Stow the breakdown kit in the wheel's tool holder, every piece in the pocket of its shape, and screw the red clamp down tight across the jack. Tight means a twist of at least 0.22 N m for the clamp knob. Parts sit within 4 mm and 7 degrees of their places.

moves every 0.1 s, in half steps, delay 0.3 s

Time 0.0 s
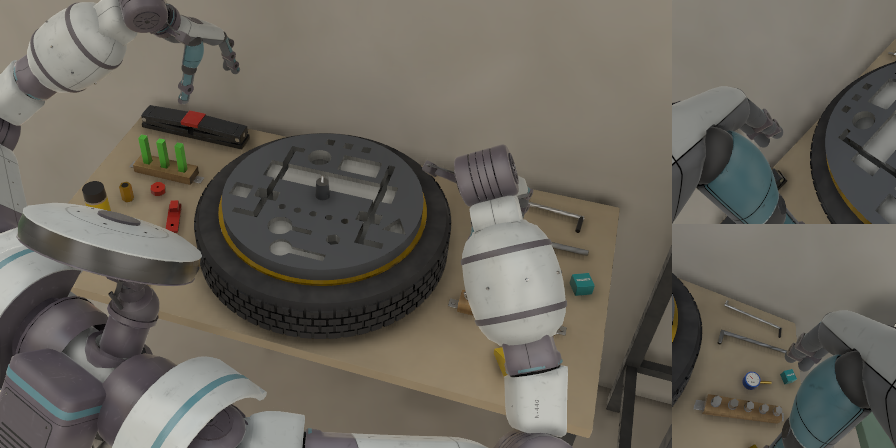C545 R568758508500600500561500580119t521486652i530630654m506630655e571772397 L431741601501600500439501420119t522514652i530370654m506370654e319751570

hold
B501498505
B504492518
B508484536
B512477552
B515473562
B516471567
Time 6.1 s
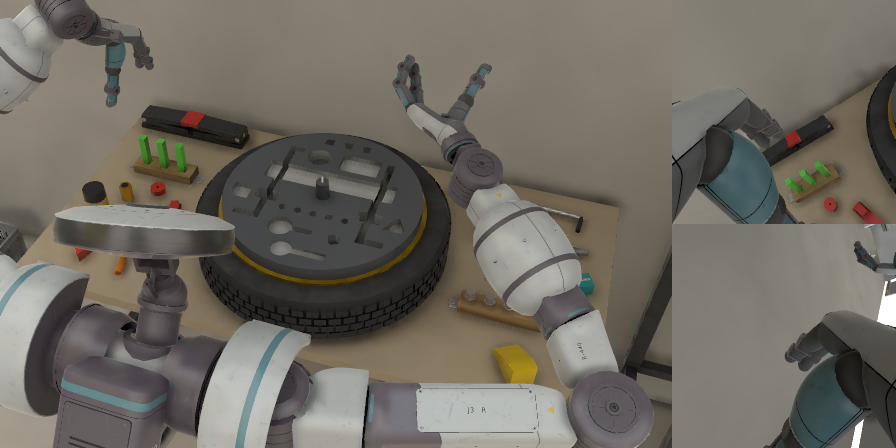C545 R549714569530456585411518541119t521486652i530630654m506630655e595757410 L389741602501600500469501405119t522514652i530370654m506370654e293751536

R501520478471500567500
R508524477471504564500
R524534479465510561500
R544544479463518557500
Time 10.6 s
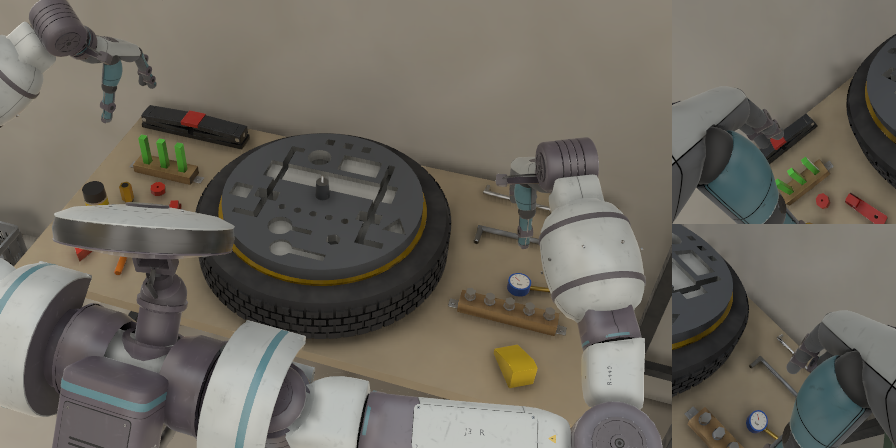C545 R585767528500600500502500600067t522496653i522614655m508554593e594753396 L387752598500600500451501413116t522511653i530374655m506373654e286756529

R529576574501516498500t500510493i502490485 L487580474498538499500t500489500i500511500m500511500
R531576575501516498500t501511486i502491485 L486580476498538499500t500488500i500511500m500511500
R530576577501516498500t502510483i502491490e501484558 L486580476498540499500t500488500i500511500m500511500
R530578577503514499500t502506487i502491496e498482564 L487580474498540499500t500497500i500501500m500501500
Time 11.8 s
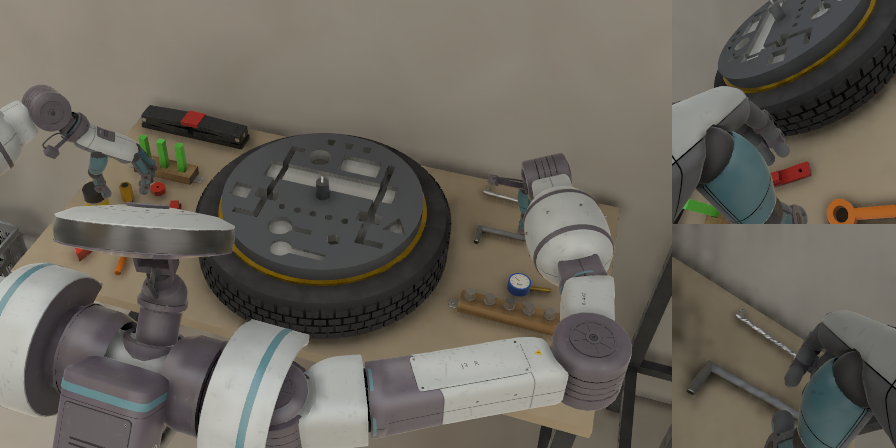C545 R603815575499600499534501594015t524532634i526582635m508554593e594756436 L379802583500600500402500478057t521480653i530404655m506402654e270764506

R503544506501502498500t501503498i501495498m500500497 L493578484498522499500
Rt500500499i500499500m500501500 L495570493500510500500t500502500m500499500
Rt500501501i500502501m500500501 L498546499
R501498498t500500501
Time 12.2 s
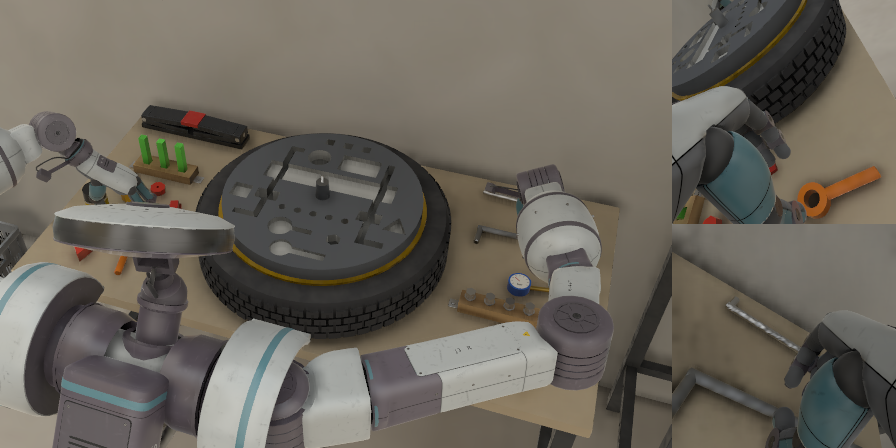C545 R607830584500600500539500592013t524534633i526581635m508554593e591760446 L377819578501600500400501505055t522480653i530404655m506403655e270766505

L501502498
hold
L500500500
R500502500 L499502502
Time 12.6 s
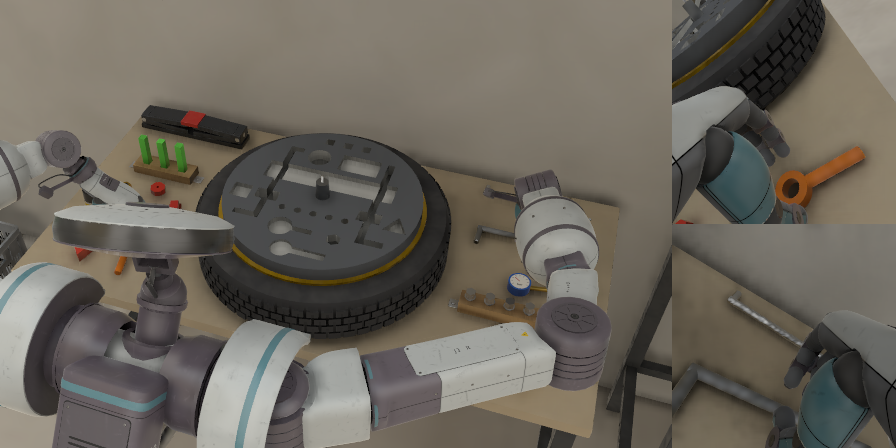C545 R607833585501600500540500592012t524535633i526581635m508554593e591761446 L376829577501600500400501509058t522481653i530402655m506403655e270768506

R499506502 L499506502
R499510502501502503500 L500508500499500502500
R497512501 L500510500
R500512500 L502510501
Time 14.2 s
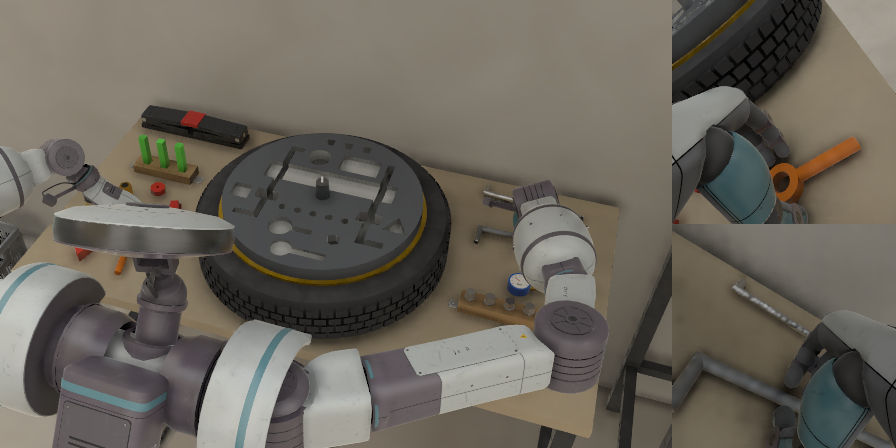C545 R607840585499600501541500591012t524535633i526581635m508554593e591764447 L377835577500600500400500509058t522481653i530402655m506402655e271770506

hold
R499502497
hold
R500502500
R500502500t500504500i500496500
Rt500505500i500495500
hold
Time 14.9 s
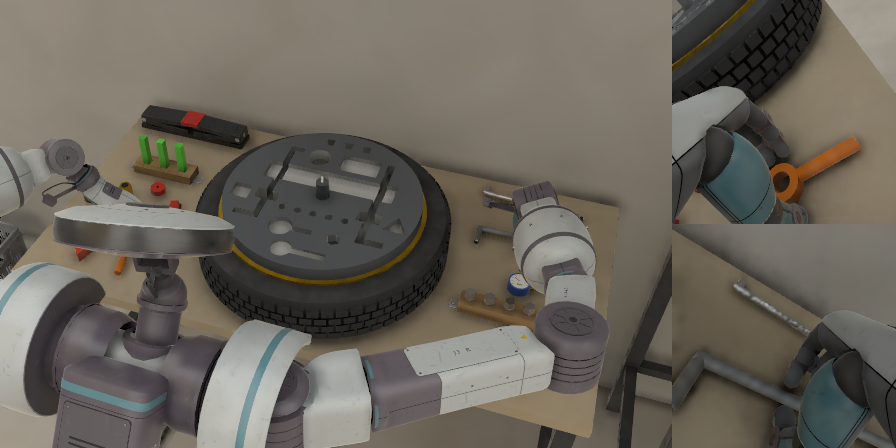C545 R606840584499600501541500591012t524535633i526581635m508554593e591764447 L377835577500600500400500509058t522481653i530402655m506402655e271770506

Ri501495500
Ri501495500
Rt500502500i501495500
Rt500503500i500500499
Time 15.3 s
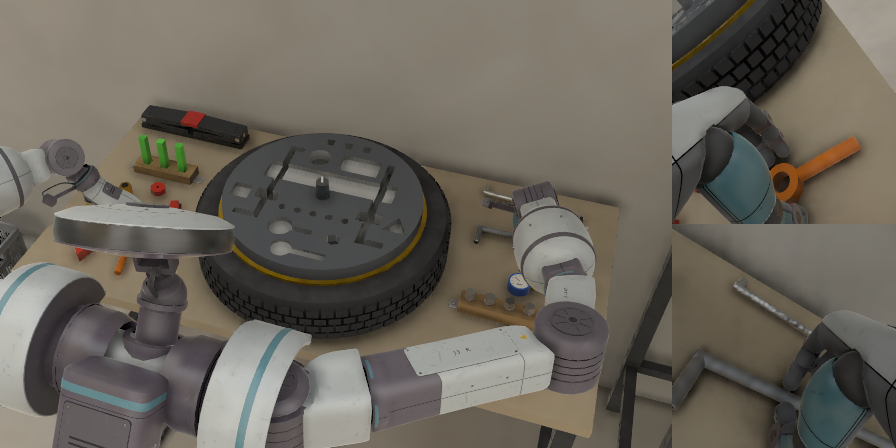C545 R606840584499600501541500591005t524540633i526577635m508554593e591764447 L377835577500600500400500509058t522481653i530402655m506402655e271770506

Rt500504500
Rt499500500
Rt500502498i500495499m500500498
R502502501m500500497
R500504500
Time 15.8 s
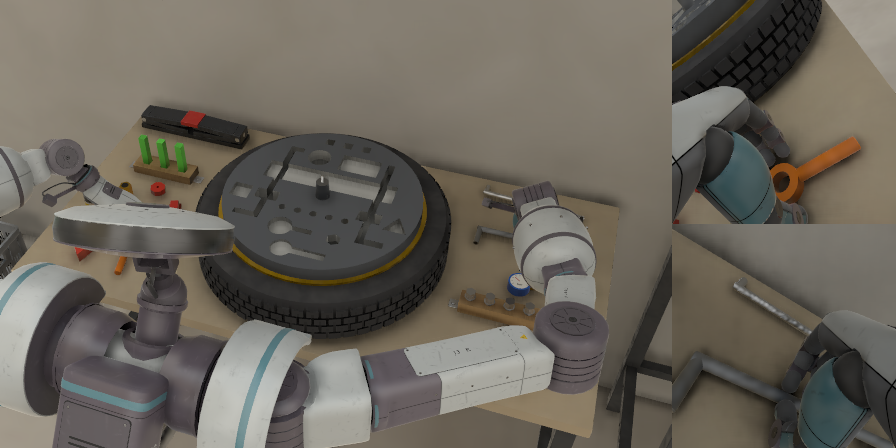C545 R606840584499600501541500591001t524543634i527574635m508554593e591764447 L377835577500600500400500509058t522481653i530402655m506402655e271770506

R500504500t501503499i501496499m500500497
Rt501504499i501496498
Rt501505499i501495498m500500498
Rm500500498
R500504500498500499500t501506498i501494497
hold
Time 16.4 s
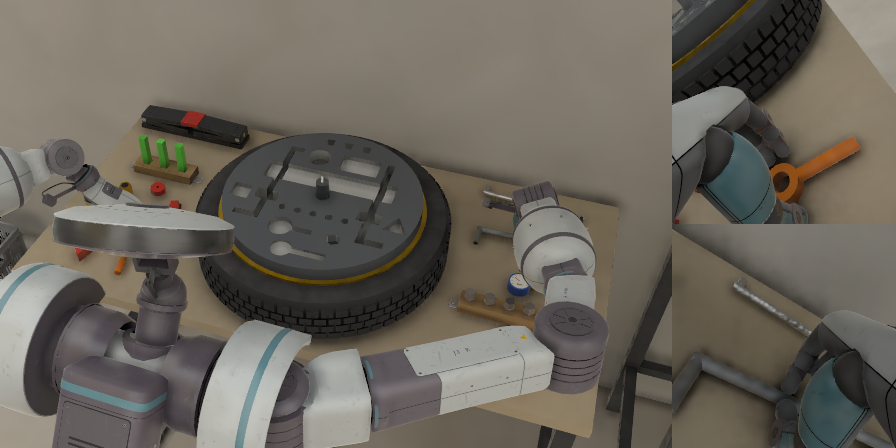C545 R607840585499600501541500591000t524543633i527572635m508554588e591764447 L376835577500600500400500509058t522481653i530402655m506402655e271770506

Rt501507497i501493496m500500499
R500490500
R500466500t501508497i501492496m500500498
R497436501500498500500
R491410500500494500500t501510496i502490496
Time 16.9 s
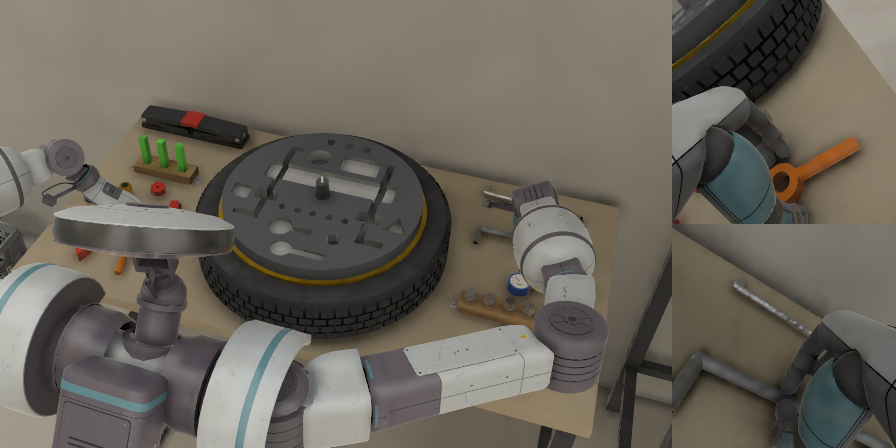C545 R606840585500600500540500591000t524543633i527572635m508554587e591764447 L376835577500600500400500509058t522481653i530402655m506402655e271770506

R480404498500486500500t501512495m500501499e503466490
R468412496499476502500t501513494i502490495m500501499
R460422493497468501500t501514493i502488494m500500499
R457430491496466502500
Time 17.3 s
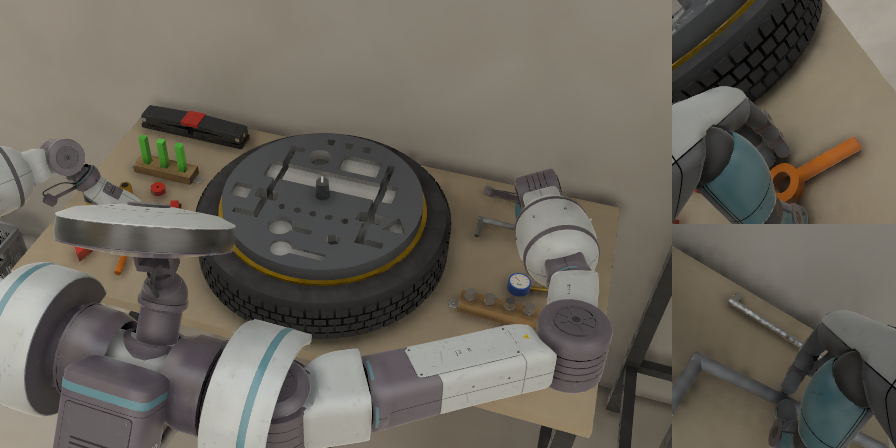C545 R606829584500600500539500592000t524542634i527571635m508554585e592761446 L377835577500600500400500509058t522481653i530402655m506402655e271770506

R454432492496464502500t502515492i502487493m500500499
R452434491498464503500
R448438491498464503500t502516492i503486492m500501498e499482502
R444444489496464502500e498484503
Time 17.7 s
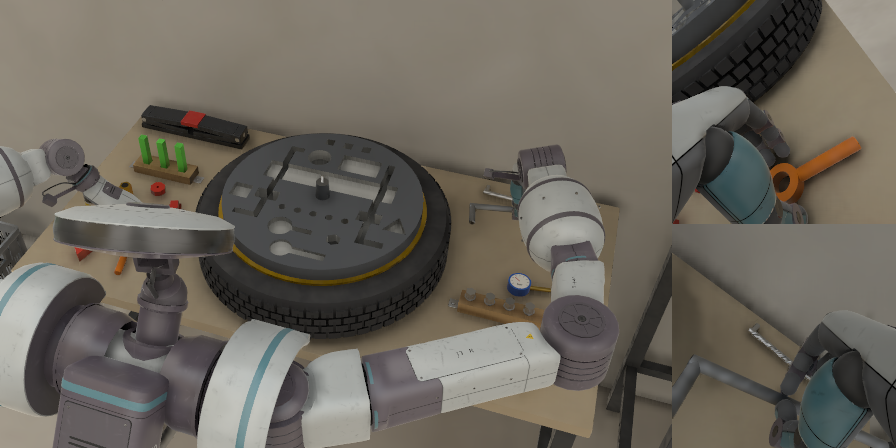C545 R598813583500600499520501598000t524543634i527571636m508555584e592756443 L377835577500600500400500509058t522481653i530402655m506402655e271770506

R440450489496464502500t502517491i503485491e498486508 Le500494500
R433458488496464502500e497490505
R431462488498464503500t502518490i503484490m500500499e497492510
R427470486498464503500e497494514
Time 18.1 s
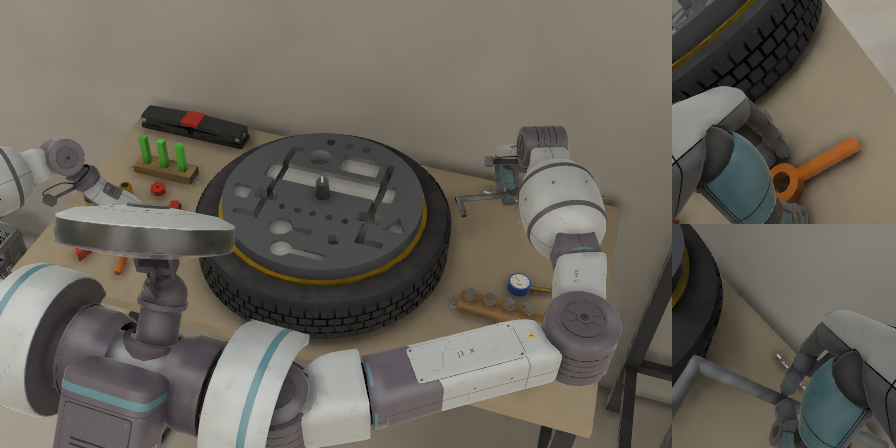C545 R588801581499600497494503600000t524543635i528571636m508555582e592753443 L377835577500600500400500509058t522481653i530402655m506402655e271770506

R425474487497466505500t503519489i504483489m500500498
R423478486497466505500
R423482486495464504500
R423482486496464502500t503520488i504481488
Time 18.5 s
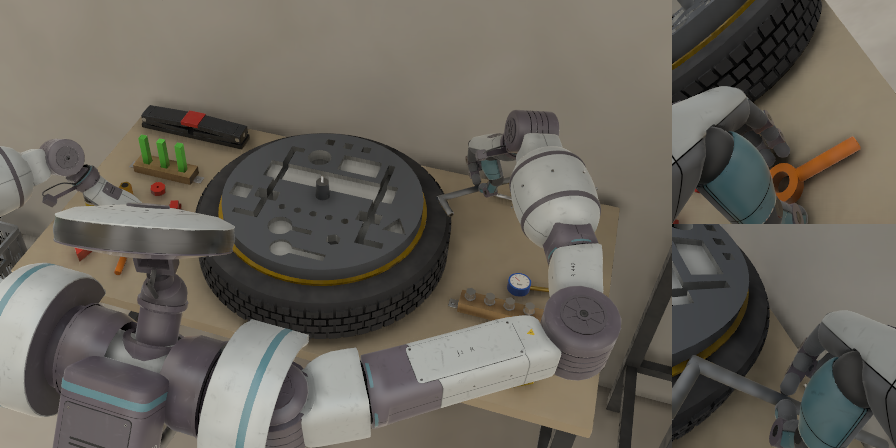C545 R574793578499600496468504595000t524543635i528571636m508556581e592752445 L377835577500600500400500509058t522481653i530402655m506402655e271770506

R422482488498464503500e492498526
R423484486497464505500e491496527
R423482486497464505500e489492531
R423482486497464505500
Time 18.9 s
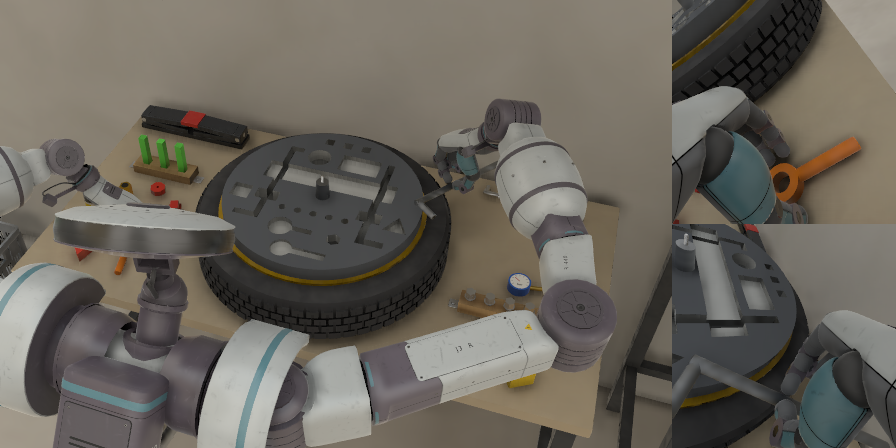C545 R558789575499600494446505584000t524543635i527571636m508555580e591752448 L377835577500600500400500509058t522481653i530402655m506402655e271769506

R423482486497464505500m500500499
R423486486497466505500
R422484488497466505500
R423482486497464505500e483496543
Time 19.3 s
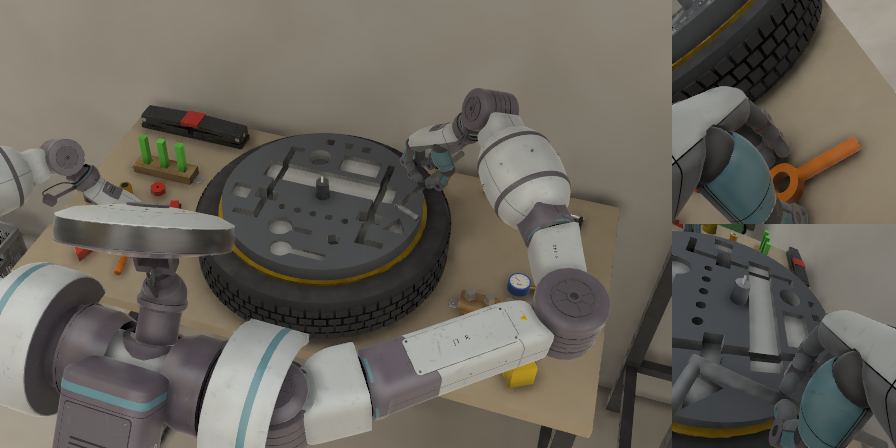C545 R542785572498600492426504567000t524543635i528571636m508555580e589751454 L377835577500600500400500509058t522481653i530402655m506402655e271769506

R429496487497466505500e485500535
R438518488498472503500e487508532
R457538491498480503500e492516518
R480550495
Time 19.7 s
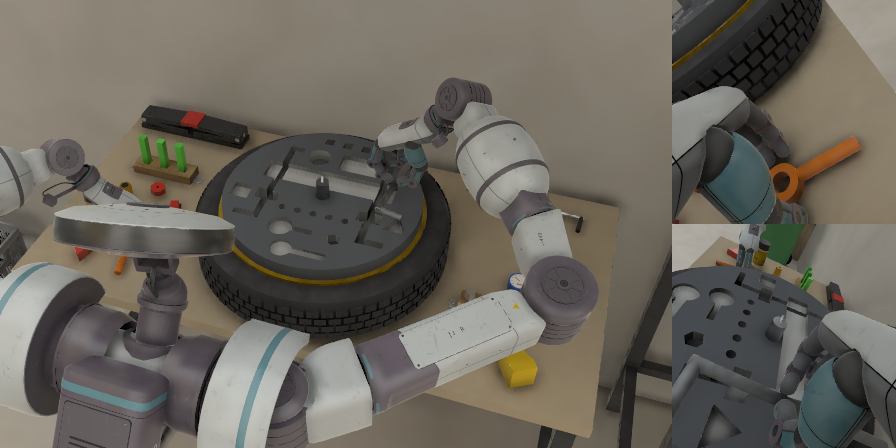C545 R526783569497599490411502546000t524543635i528571636m508555579e586751462 L377835577500600500400500509058t522481653i530402655m506402655e271769506

R496540500 L500500500
R500520500
R500500500500500500500
hold
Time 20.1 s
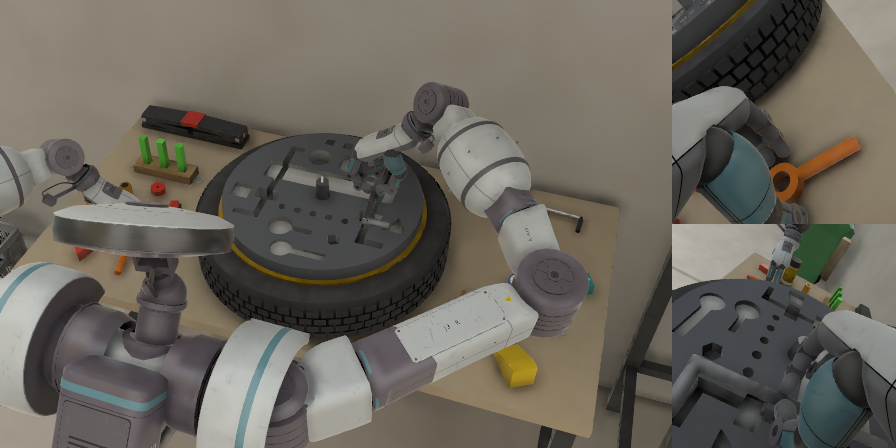C545 R516789567497599489405501532000t524543635i528571636m508555579e584754466 L376835577500600500400500509058t522481653i530402655m506402655e271769506

hold
hold
R500498500500502500500
R501498503500506500500
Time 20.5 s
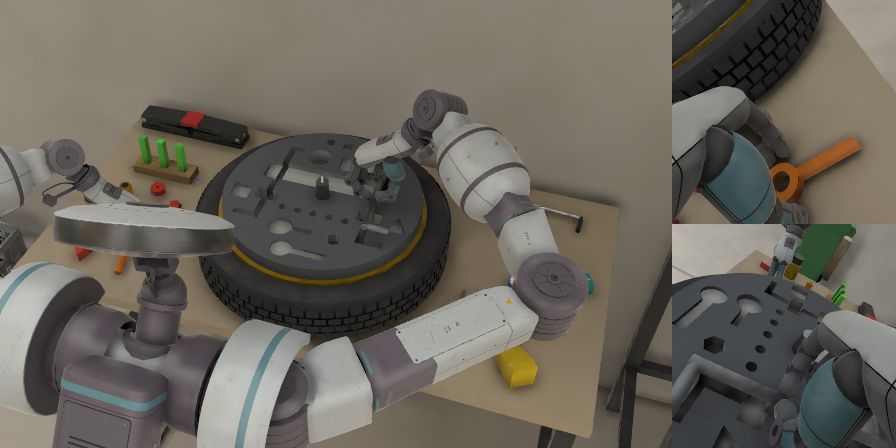C545 R516792567497599488405501532000t524543635i528571636m508555579e584755466 L376835577500600500400500509058t522481653i530402655m506402655e271769506

R502498505500512500500
R502498505502514501500
R501500503503512499500
R499504502501508498500
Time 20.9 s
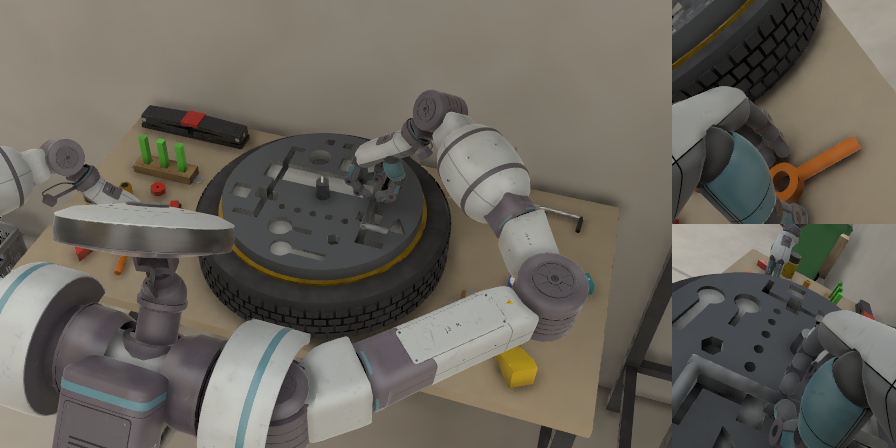C545 R517792567496599488406501535000t524543635i528571636m508555579e584755466 L376835577500600500400500509058t522481653i530402655m506402655e271769506

R500506500
R500508500
R500508500
R500508500
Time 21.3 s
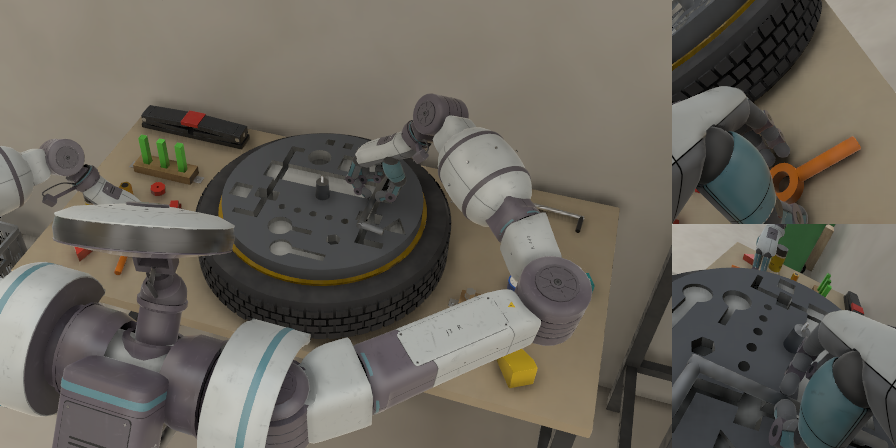C545 R517793568496599489409501542000t524543635i528571636m508555579e585755464 L376835577500600500400500509058t522481653i530402655m506402655e271769506

R500508500
R500508500
R498510499
R500510500e501498498
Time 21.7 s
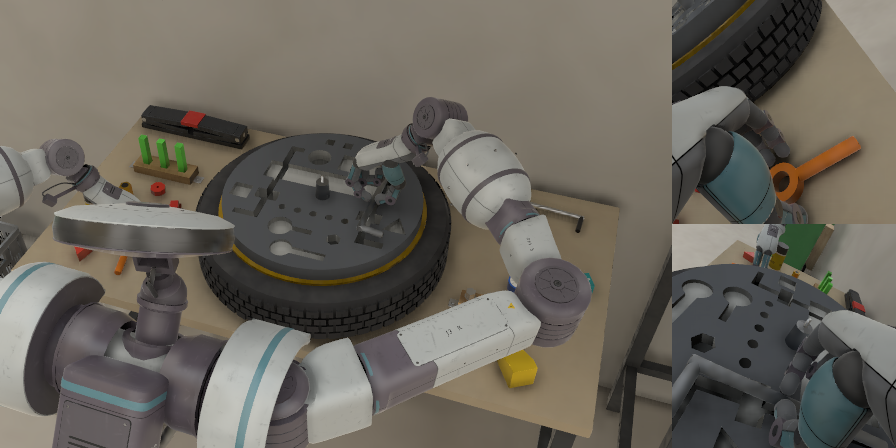C545 R517795568496599489409501542000t524543635i528571636m508555579e585756464 L376835577500600500400500509058t522481653i530402655m506402655e271769506

R500508500e501498498
R500506500e501500498
R498506499e501502498
R500504500
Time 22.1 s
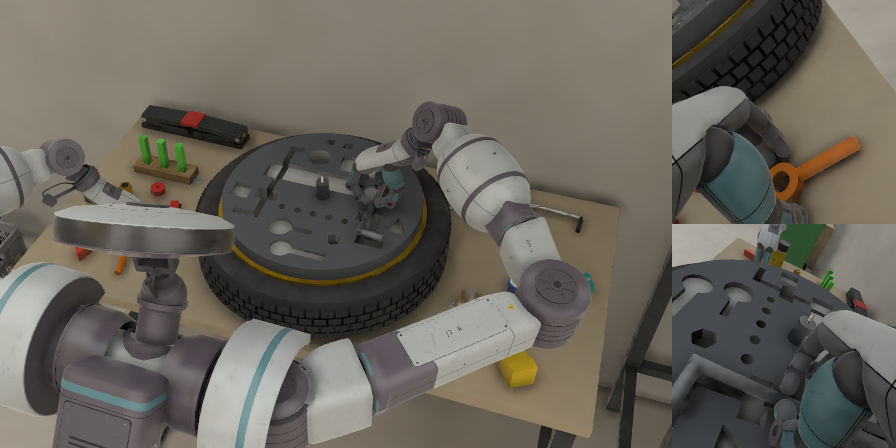C545 R517798568496599489409501542000t524543635i528571636m508555579e585757463 L376836577500600500400500509058t522481653i530402655m506402655e271769506

R500500500
hold
hold
R500500500t502515492i502487493 Lt500497500i500502500m500502500
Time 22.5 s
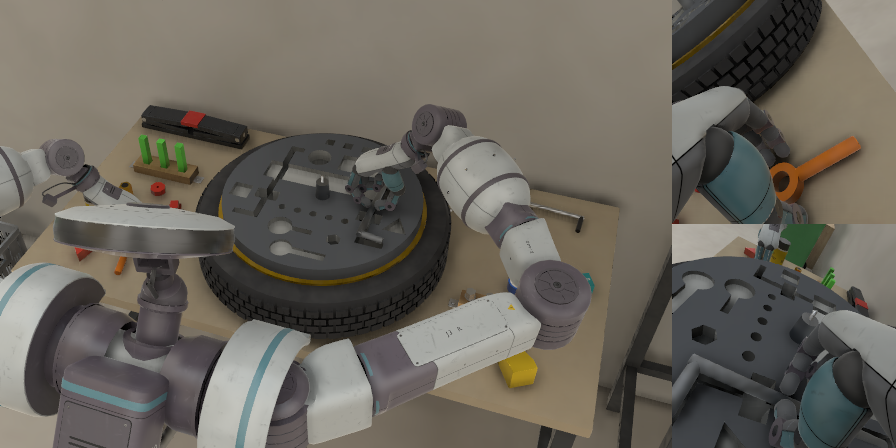C545 R517799568496599489409501542000t524543635i528571636m508555579e585757463 L376835577500600500400500509058t522481653i530402655m506402655e271769506

Rt501505498i501496498 Lt500494500i500505500m500505500
Rt500499500i500501500 Li500505500m500505500
Lt500495500i500505500m500505500
Rt500498500i500502500m500500501 Lt500496500i500505500m500505500
Rt500496500i499505500m500499506 Lt500496500i500505500m500505500
Rt500494499i499507499m500500507 Lt500496500i500505500m500505500
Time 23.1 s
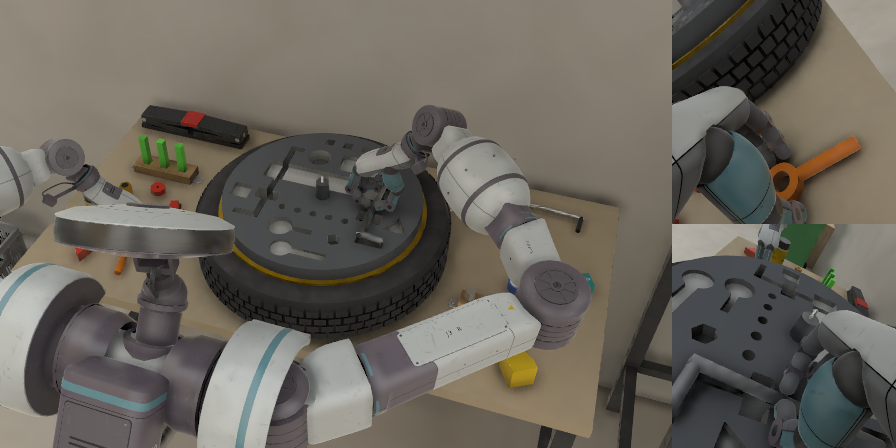C545 R517799568496599489409501542000t525544635i528570636m508555579e585758463 L376835577500600500400500509050t522477653i530406655m506407655e271769506

Rt500494499i498508499m500500507 Lt500496500i500505500m500505500
Rm500500507 Lt500499500i500505500m500505500
Rm500499506 Lt500501500i500505500m500501500
Rm500499505 Lt500499500i500501500m500501500
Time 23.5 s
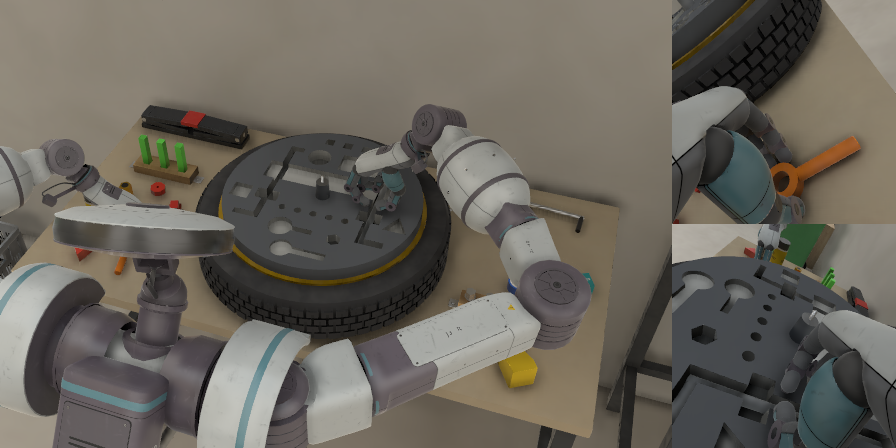C545 R517799568496599489409501542005t524540634i527575636m508555584e585757463 L376835577500600500400500509040t522473654i530412655m506412655e271769506

Rm500500503 Lt500485497i500507498m500504498
Lt502474493i500513496m500508497
Rt500501500
R501494498 L500494500t502477494i500514496m500509497
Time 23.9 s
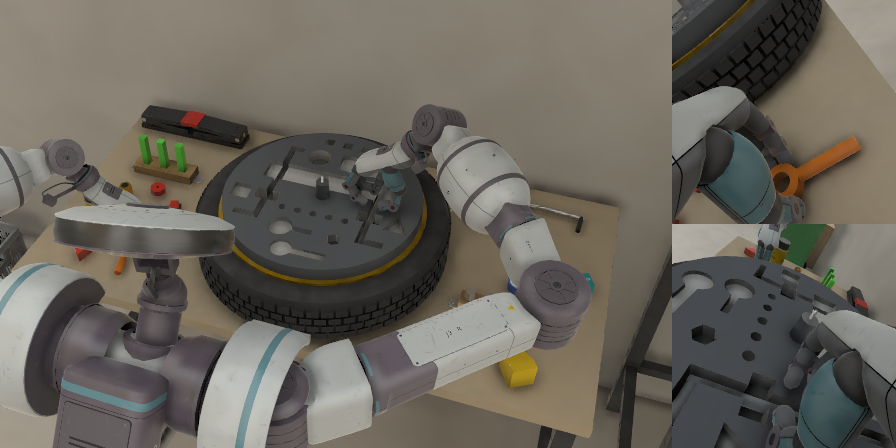C545 R517799568496599489409501542011t524536634i526581635m508554591e585757463 L376835577500600500400500509037t522473654i530417655m506415655e271769506

R501472498 L503472499
R508454502500504500500t500500499 L508446498500498500500
R530454512501512498500 L527424490500488500500t502476494i499515496
R556472523501524498500e505480487 L547416478500478500500t502478494i499514496
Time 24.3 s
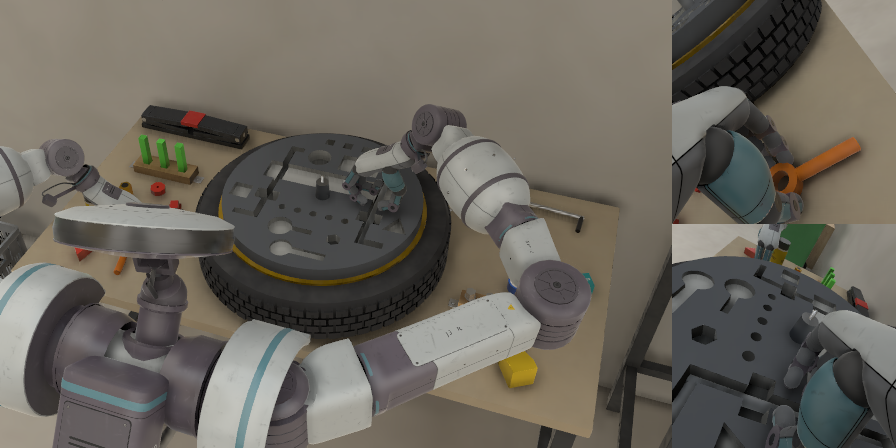C545 R517799568496599489409501542011t524536634i526581635m508554593e585757463 L376835577500600500400500509032t522469653i530417654m506415654e271769506

R576494532500532496500t500499500e507484479 L570422471500470500500t502475493i499515495m501510497
R586510535500536496500e508492477 L582432466500464500500t503472492i499517495m501511497
R588518536503538495500 L586438466500462500500t502469490i499517494m501513496
R588520536503538495500 L586440466501462498500
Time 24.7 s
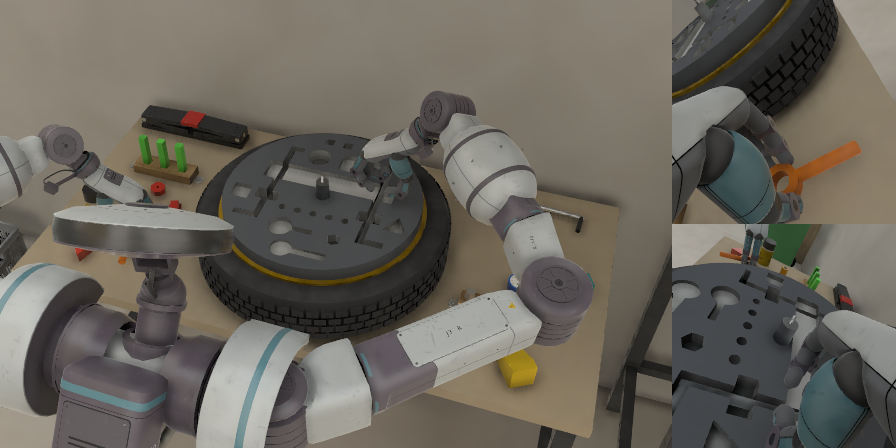C545 R522791571496599490413501549011t524536633i526581635m508554593e586754462 L381822575500600500400500501032t522469653i530418654m505416654e270767506

R587516538503538495500 L587438464499462497500
R588518536503538495500 L587438464499460497500e538502558
R586524535503538495500e503496490 L588442463498460499500e549500572
R586530535503538495500 L591446462500462500500e565502583
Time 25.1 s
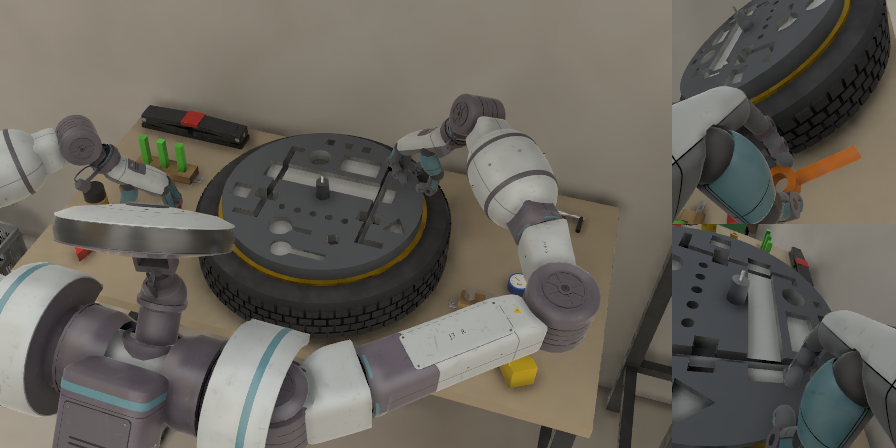C545 R540793578496600491429503571011t524536633i526581635m508554593e587753458 L399808568500600500403500475030t522468653i530420654m505415655e274767512

R583530536503538495500 L592452463501462498500e584502591
R582536533503538495500 L595460462499460497500e601498598
R581538535503538495500 L599468460498460499500
R584540534503538495500 L602474459500462500500
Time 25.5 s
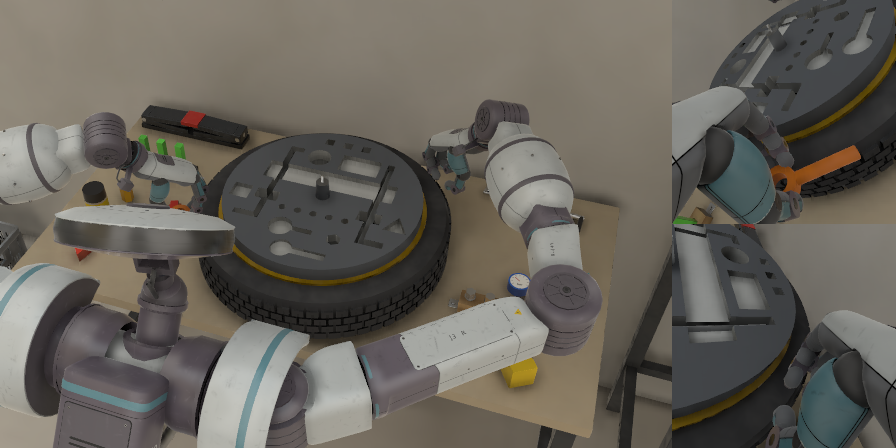C545 R558798586496600493451504587011t524536633i526581635m508554593e588753457 L417796560500600500414500449029t522468653i530420654m505415655e285768526

R584540534503538495500 L602478459500462500500
R582538533503538495500 L603478457500462500500e663476590
R580536534503538495500 L603478457500462500500e668458577
R581538535505538496500 L602480459500462500500e660422559
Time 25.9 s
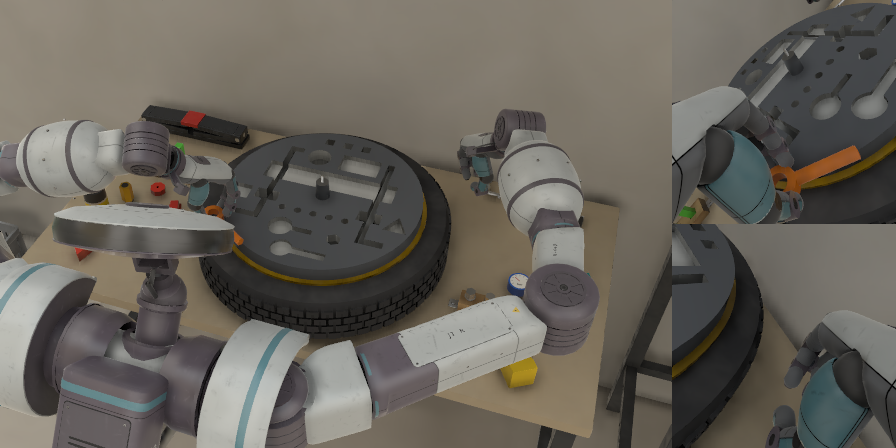C545 R576805593497600495477504597011t524536633i526581635m508554593e587754458 L438789552501600500432500427029t522468653i530420654m505415655e309768548

R581538535505538496500 L596490460498464499500e641390536
R581538535503538495500 L582504466500470500500e615382517
R580536534503538495500 L547528478500482500500e565418503
R579540535505538496500 L516542493501492498500e520460497
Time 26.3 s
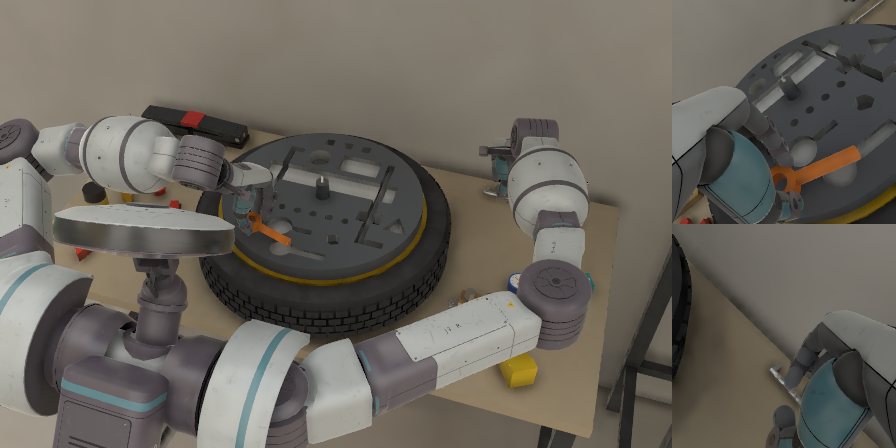C545 R593813601498600497504503600011t524536633i526581635m508554593e585756463 L459785543501600499455500411029t522468653i530420654m505415655e342759564

R573550534505536496500 L499530502499498497500e495484497
R563558531503530495500
R543562517502520497500
R521552507502510497500e488516516 Lt501470491
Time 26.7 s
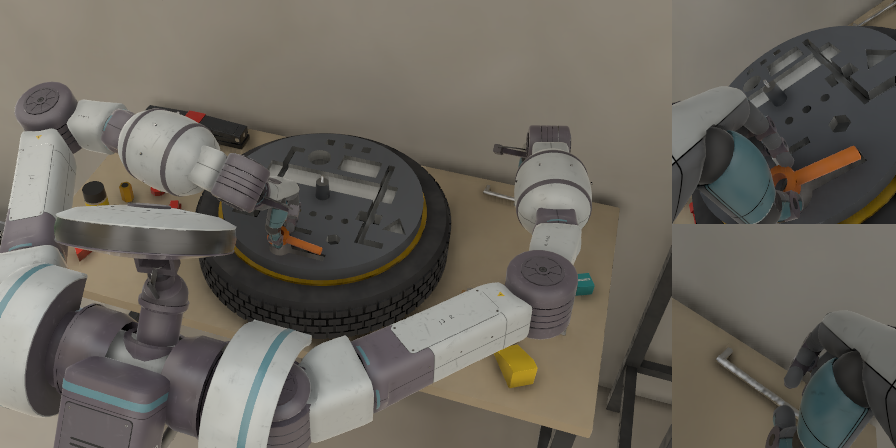C545 R610821608498600499531502595011t524536633i526581635m508554593e581759471 L471790538501600500469500405029t522468653i530420654m505415655e359741565

R506534501 L499498497
hold
hold
hold
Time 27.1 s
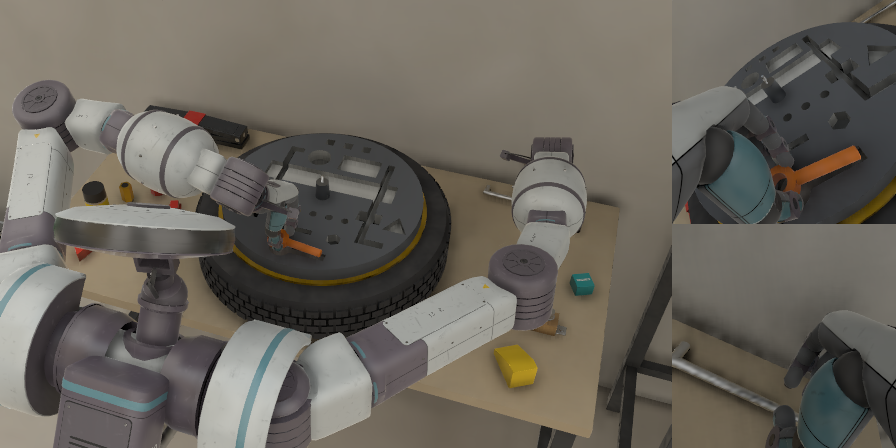C545 R620833612499600500545500589011t524536633i526581635m508554593e577764479 L470792538502600500469500405030t522468653i530420654m505415655e358740565

hold
L504502500500494500500
L505504498500488500500
L505506498500490500500
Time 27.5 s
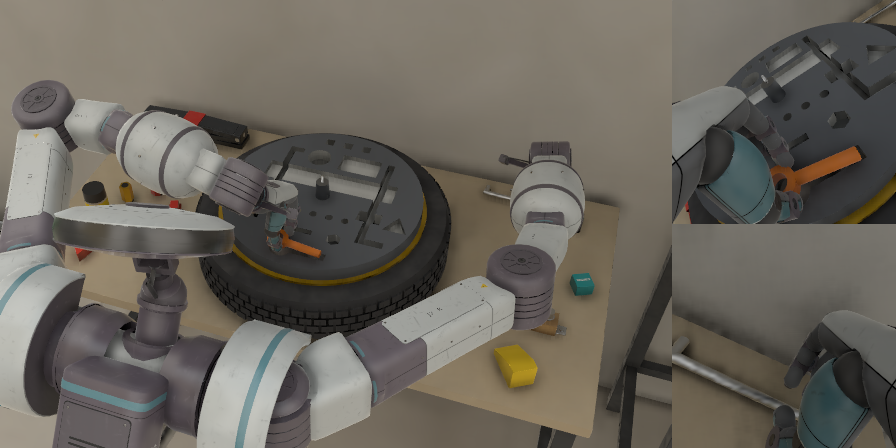C545 R620834612500600501545499589011t524536633i526581635m508554593e577764479 L470792538502600500469500405030t522468653i530420654m505415655e358740565

L504508500500494500500
L502508501
L500508500
L500508500
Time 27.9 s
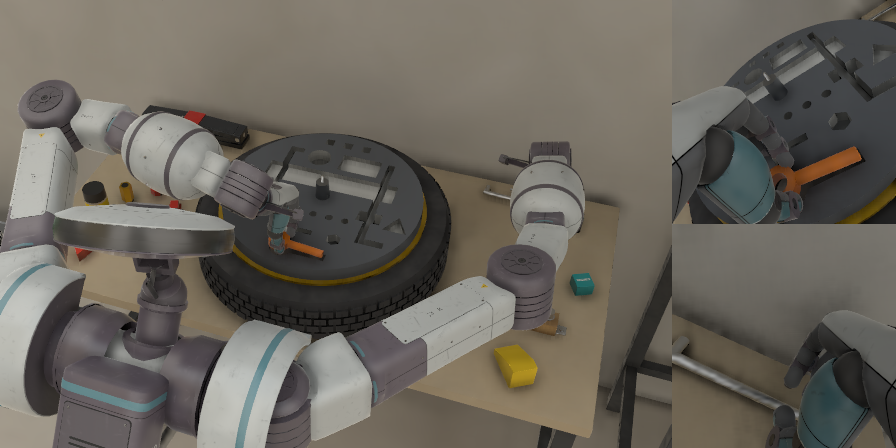C545 R620834612500600501545499589011t524536633i526581635m508554593e577764479 L471793538502600500474500403030t522468653i530420654m505415655e361740566

L501508498
hold
hold
Lt501472491i500515495
